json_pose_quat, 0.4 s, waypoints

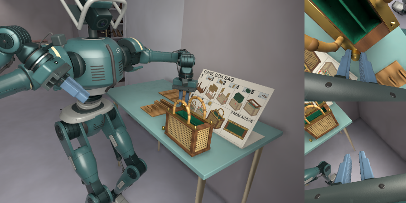R 353 -276 1118, 50 50 -71, 71 -70 1, 17. L 387 238 937, 1 0 -100, -97 -24 0, 18. Base. Camera 809 -547 1321, -57 72 -40, 78 63 2
{"right": {"position": [0.353, -0.276, 1.118], "rotation": [0.142, -0.852, -0.360, -0.352], "gripper": 0.017}, "left": {"position": [0.387, 0.238, 0.937], "rotation": [0.001, -0.788, 0.616, -0.002], "gripper": 0.018}, "base": [0.000, 0.000, 0.000]}

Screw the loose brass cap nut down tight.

{"left": {"rotation": [0.001, -0.741, 0.672, -0.002], "gripper": 0.000}}
